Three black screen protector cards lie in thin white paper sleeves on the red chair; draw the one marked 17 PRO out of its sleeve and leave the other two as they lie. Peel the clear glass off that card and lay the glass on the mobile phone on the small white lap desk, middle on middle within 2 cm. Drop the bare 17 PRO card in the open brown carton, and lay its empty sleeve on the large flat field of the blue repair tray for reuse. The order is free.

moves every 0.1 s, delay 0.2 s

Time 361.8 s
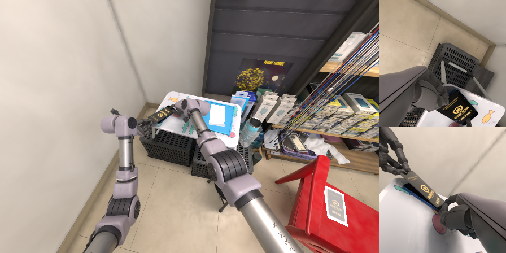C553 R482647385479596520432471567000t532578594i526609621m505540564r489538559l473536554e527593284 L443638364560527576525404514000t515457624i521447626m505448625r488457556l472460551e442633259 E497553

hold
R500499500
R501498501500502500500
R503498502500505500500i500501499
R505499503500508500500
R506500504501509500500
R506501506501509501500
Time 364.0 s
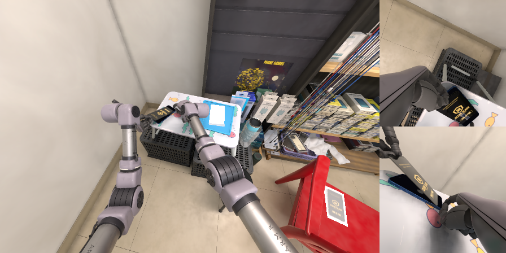C553 R486649388481595525443469576000t532578594i526610621m505540564r489538559l473536554e526599281 L444632366557542571534410526000t515457624i521447626m505448625r488457556l472460551e447624267 E497553

L501496501498500502500
L501497501
L501498501499500501500
hold
L500499500
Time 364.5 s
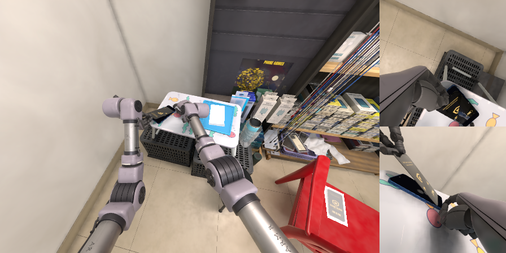C553 R486649388481595525443469576000t532578594i526610621m505540564r489538559l473536554e526599281 L445630366555546570537412529000t515457624i521447626m505448625r488457556l472460551e448622269 E497553

hold
hold
L501500501
Ri500500501 L502500503
L504500505
L505500506
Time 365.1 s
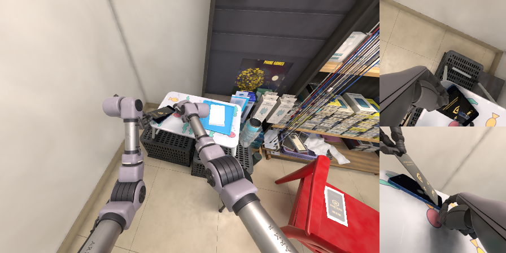C553 R486649388481595525443469576000t532578594i526610621m505540564r489538559l473536554e526599281 L445630367555547569538412530000t515457624i521447626m505448625r488457556l472460551e449621270 E497553

Ri500501499 L505500506
L505499505
L504500504
Ri500499500
L501501501
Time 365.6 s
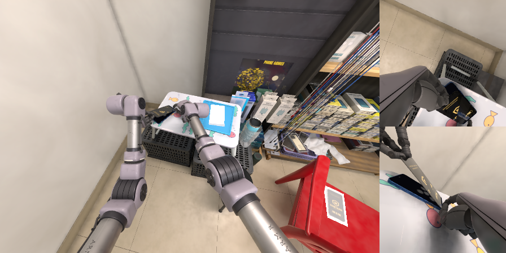C553 R486649388481595525443469576000t532578594i527611621m505540564r489538559l473536554e526599281 L448630369555547569538412529000t515457624i521447626m505448625r488457556l472460551e450619271 E497553

hold
L499500499
L498500497
L496500495
L495500493
L493500492
